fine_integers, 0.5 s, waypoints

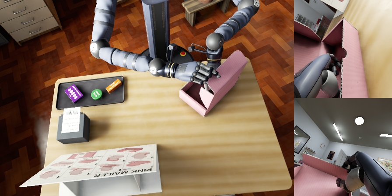R 639 7 229, 53 77 -37, 37 19 91, 17, tips 15 24 124, 15 70 125, 7 44 72, -10 41 62, -22 40 56. L 569 65 0, 16 20 -97, -82 58 -1, 29, tips 14 -16 107, 16 -78 107, 7 -43 75, -10 -40 66, -22 -39 59. Camera 1003 -280 943, -45 4 -89, 28 95 -10
63944,662,22940,9448,22333,16154,1709,1482,2448,12416,1510,6951,12531,669,4363,7207,-991,4074,6199,-2170,3954,5576,56903,6485,-1,-13382,25728,1562,2922,1420,-1628,10691,1595,-7772,10738,658,-4327,7477,-993,-4027,6614,-2153,-3886,5927

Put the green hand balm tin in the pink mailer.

60519,-1344,25177,10761,23689,14986,1734,1486,2404,12465,1493,6932,12504,580,4355,7423,-992,4082,6522,-2130,3954,5900,56810,6785,-2353,-13401,25778,1723,3196,1812,-1277,10993,1689,-7684,10848,660,-4322,7475,-995,-4030,6627,-2131,-3886,5928
